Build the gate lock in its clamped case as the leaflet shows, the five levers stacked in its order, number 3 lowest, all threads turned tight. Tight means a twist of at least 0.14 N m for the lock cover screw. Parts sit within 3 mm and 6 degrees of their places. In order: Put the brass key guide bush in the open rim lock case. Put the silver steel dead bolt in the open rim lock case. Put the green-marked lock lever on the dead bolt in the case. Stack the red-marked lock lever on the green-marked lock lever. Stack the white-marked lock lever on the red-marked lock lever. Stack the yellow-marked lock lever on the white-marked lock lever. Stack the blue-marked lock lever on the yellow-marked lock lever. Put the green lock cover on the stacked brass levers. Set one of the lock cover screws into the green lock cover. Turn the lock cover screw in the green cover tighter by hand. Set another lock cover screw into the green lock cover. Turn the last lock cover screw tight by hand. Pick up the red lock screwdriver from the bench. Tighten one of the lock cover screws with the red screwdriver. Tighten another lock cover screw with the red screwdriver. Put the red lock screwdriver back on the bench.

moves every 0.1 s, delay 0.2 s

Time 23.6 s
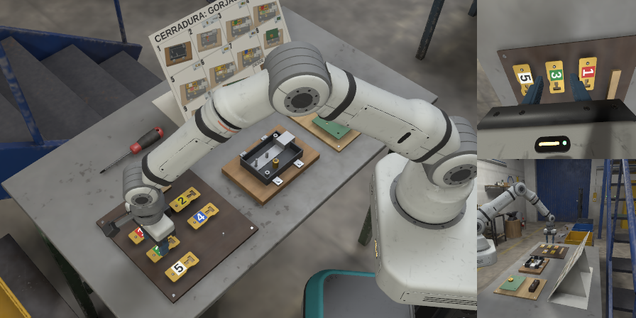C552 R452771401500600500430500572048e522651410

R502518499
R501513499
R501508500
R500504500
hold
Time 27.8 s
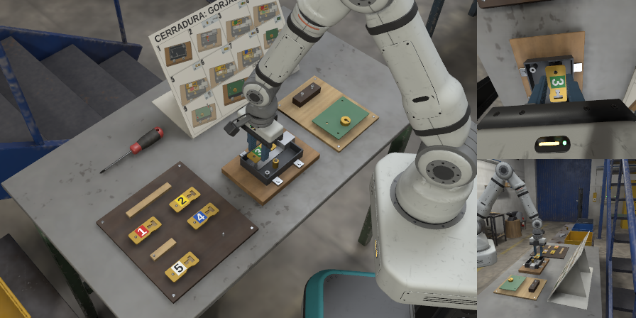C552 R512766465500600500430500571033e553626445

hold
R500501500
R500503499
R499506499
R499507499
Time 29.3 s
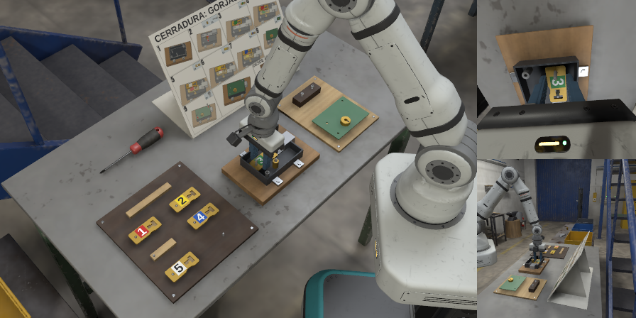C552 R512776465500600501430499571033e546632449

hold
R500500500500500500510
R500500500500500500505
hold
hold
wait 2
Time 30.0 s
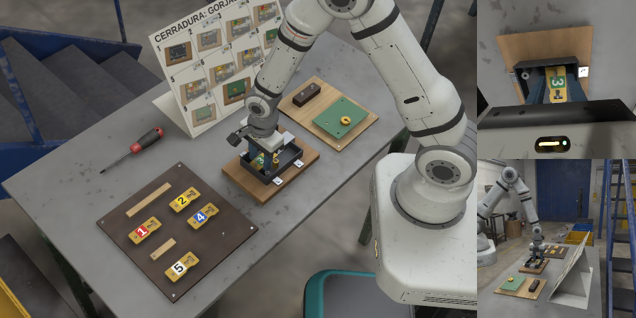C552 R512776465500600500430499571038e545632449

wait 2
R500495500
R500489500
R500483500
R498479498500500500510
R484482488
R468487477
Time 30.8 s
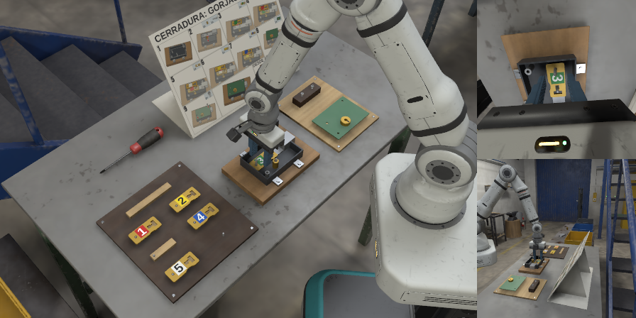C552 R512770465500600500430500571038e550628446

R457493469
R454497467
R454499467
R454500467
R453500466
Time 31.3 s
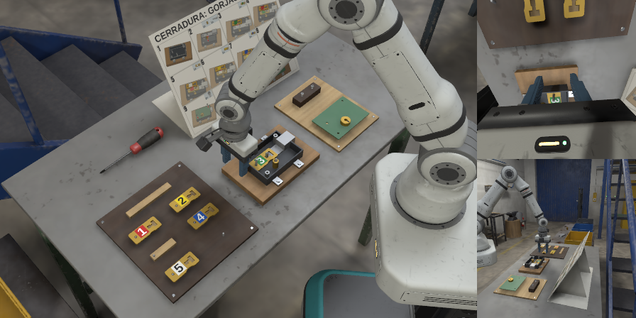C552 R491766450500600501430500571048e542630436

R453500466
R453499466
R454500466
R454500467
R454502467
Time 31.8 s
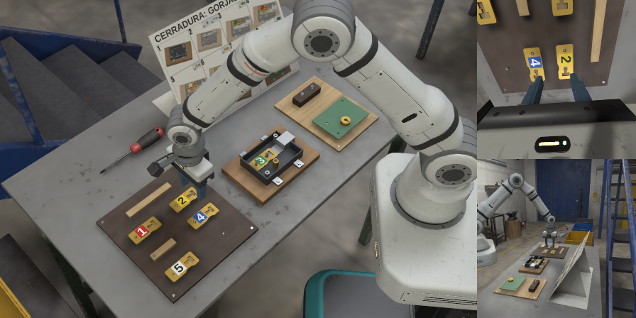C552 R466766432500600500430500571048e531640426

R454505467500501501500
R456508468
R465509474
R475508482
R487504491
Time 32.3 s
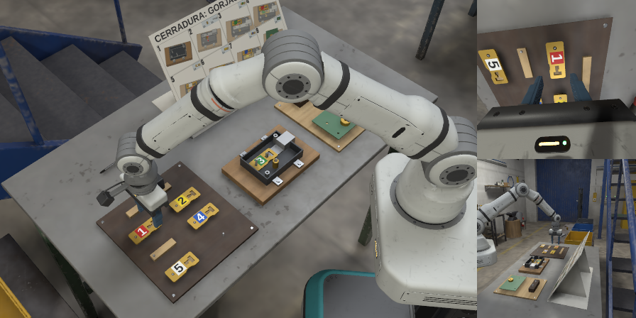C552 R444769415500600501430500572048e519655417

hold
hold
R501500501
hold
hold
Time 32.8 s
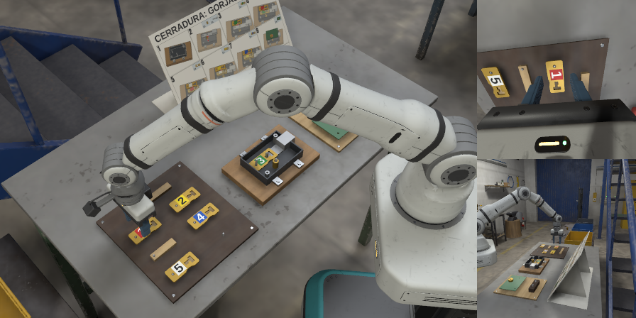C552 R440770413500600500430500572048e517658416

R501509500500499500500
R502518499500498500500
R502520499
R501513500
R501507500
R500504500
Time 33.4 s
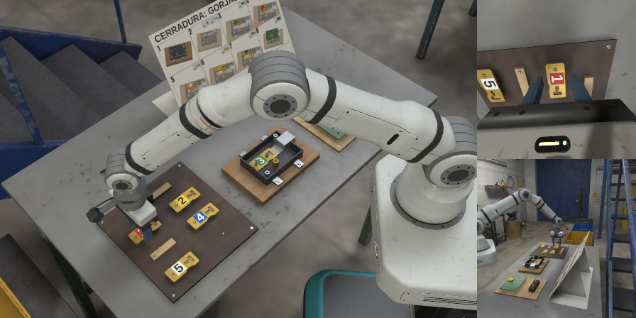C552 R441777413500600500429500571048e515661416

R500502500
hold
hold
hold
R500500500500500500460
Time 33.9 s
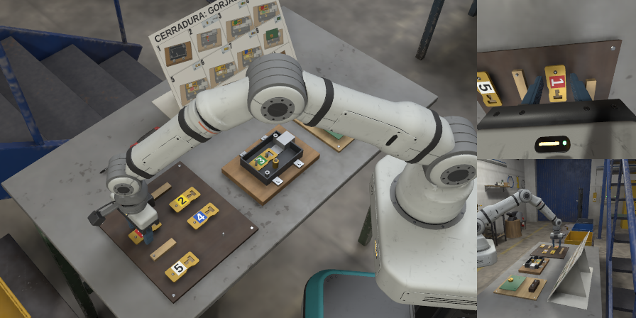C552 R441779413500600500429500571048e515662416

R500499500500500500460
R500499500500500500460
R500499500500500500460
R500500500500500500462
hold
hold
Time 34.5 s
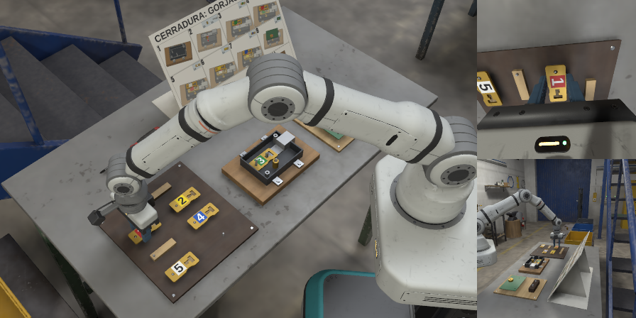C552 R441778413500600500429500571033e515662416

hold
R500498500
R500496500
R501491500
R502486501
R507477505
R515470511
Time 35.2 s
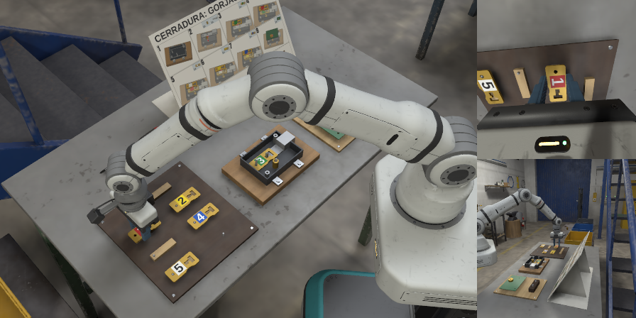C552 R441775413500600500429500571033e516660416

R526471519
R536477526
R541487530
R543494531
R544499532
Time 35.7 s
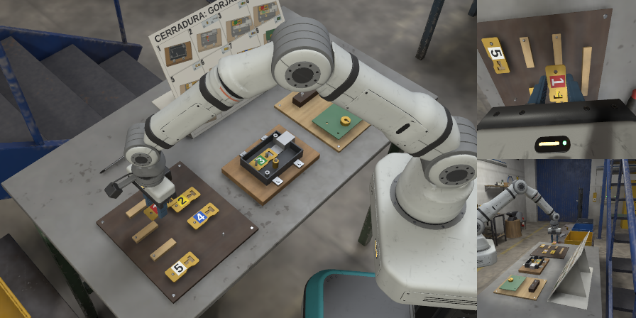C552 R455763424499600500429499571033e527643422

R544500532
R544500532
R544499532
R544499532
R544500532
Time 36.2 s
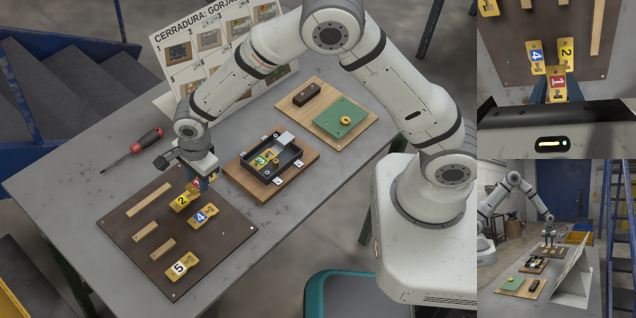C552 R478763441499600500429499571033e538633431

R544501532
R544502532
R543504531
R541507530
R533508524
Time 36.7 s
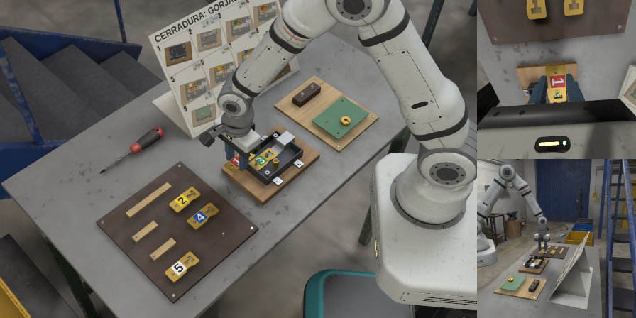C552 R502764458499600500429499571033e549626440

R524507517
R512504509
R504501503
hold
hold
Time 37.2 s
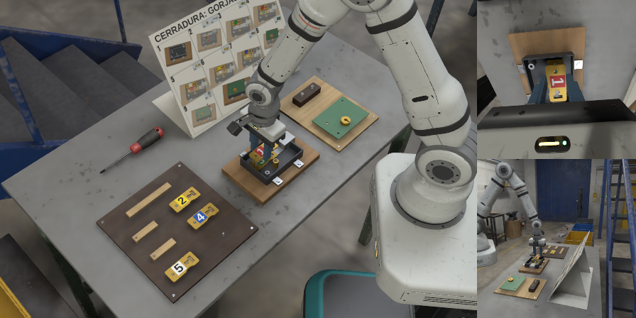C552 R512767466500600501429499571033e552626445

R500503500
R501506501
R501508501
R500508500
R500508499
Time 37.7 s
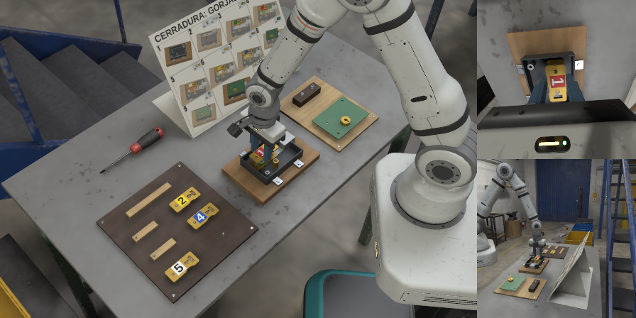C552 R512769466500600501429499571033e551627446

R500510500
R500510500
R500509500
R500507500
R500504500
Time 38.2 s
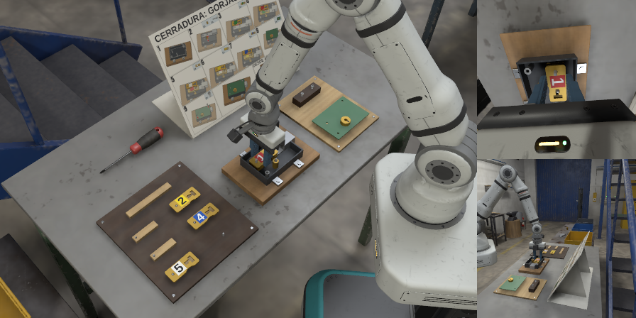C552 R512774466500600501429499571033e547630448

hold
hold
R500500500499500500510
R500500500500500500505
hold
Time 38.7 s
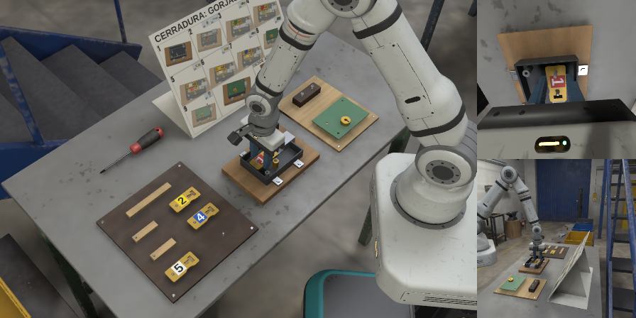C552 R512775466500600500429500571033e546631448

hold
hold
hold
R500496500
R500491500
R501485500
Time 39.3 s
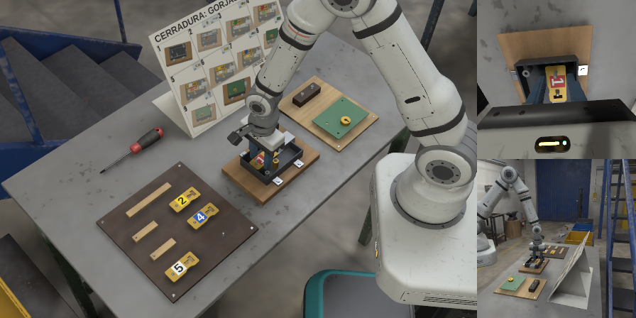C552 R512775466500600501429499571038e547631448

R499482498500500500510
R491484486
R482488472
R475493461
R473496458
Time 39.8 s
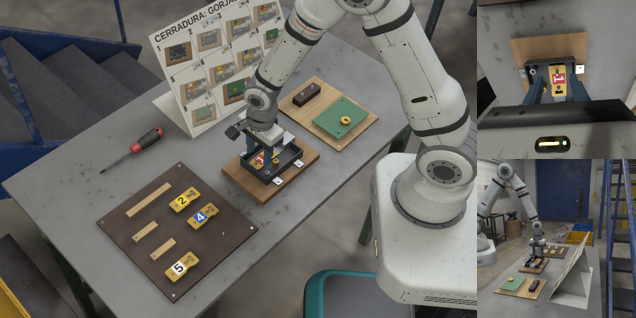C552 R509767460500600501429499571048e550626442

R473499457
R472500456
R472500456499501500500
R472500456
R472500456
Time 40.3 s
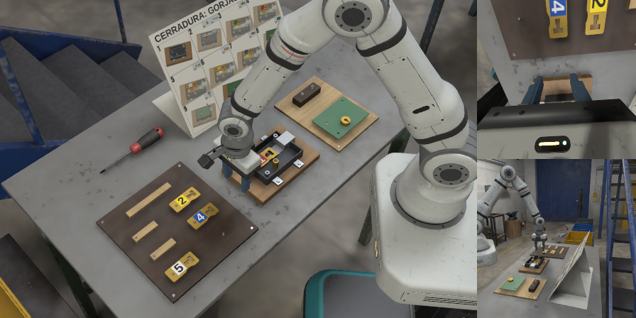C552 R494766437500600501430499571048e543628429

R471500456
R472500456
R472500457
R472501456
R472502456
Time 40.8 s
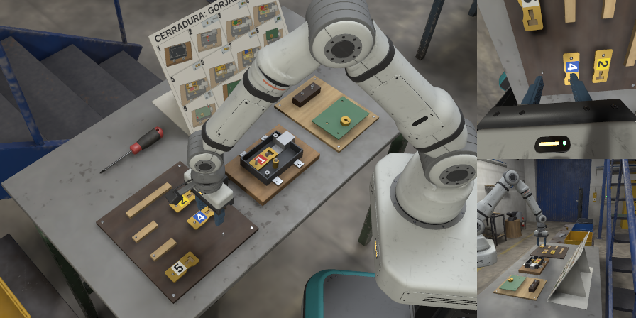C552 R479766414500600500430500571048e536634416

R472505457
R474507460
R479508467499501500500
R485508476
R492505488
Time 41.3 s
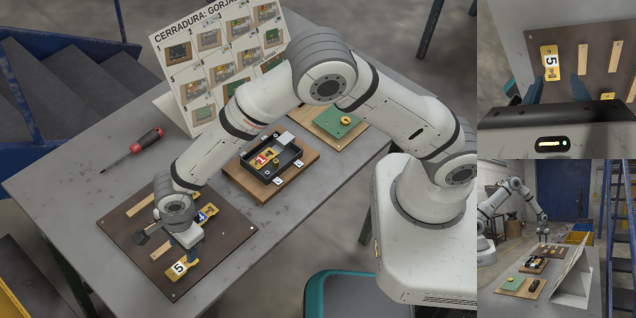C552 R466769392501600500430500572048e529643405

R497501496500500501500
hold
hold
R503509500500499500500
R504517500500498500500
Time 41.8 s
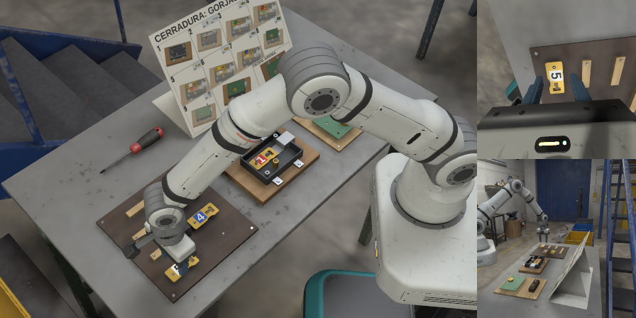C552 R464770389500600500430500572048e528645403

R503518500
R501513500
R500508500
R500504500
R500501500
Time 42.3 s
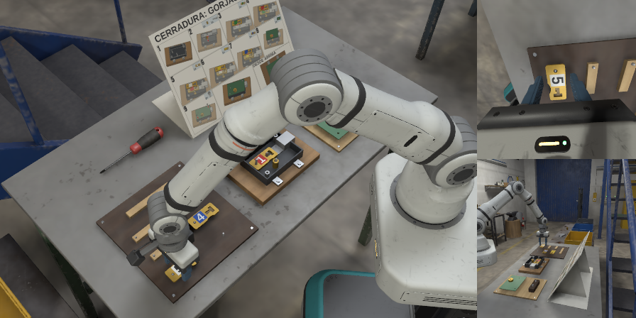C552 R465778389500600500429500571048e525649402

hold
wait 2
R500500500500500500460
R500500500500500500460
R500500500500500500460
R500499500500500500460
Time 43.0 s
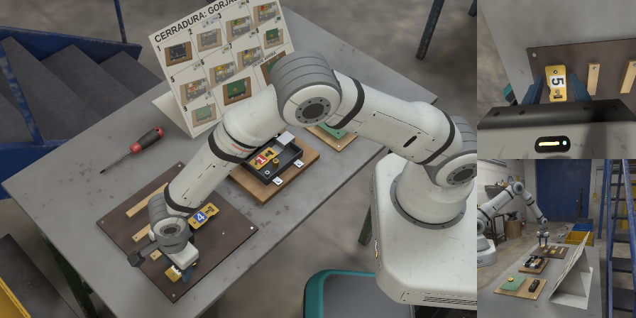C552 R465778389500600500429500571043e525649402

R500499500500500500466
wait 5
R500498500
R500495500
R501491500
R502486501
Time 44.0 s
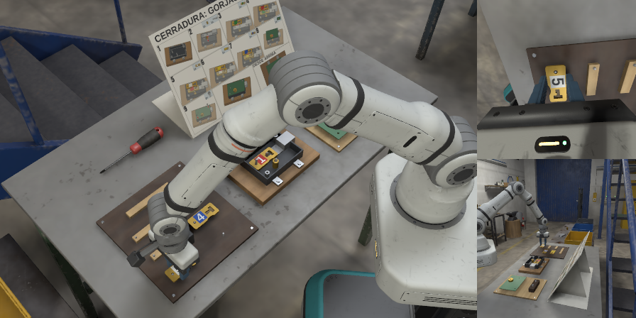C552 R465778389500600500429500571033e525648402

R505478507
R510471516
R518471529
R524477539
R528488544
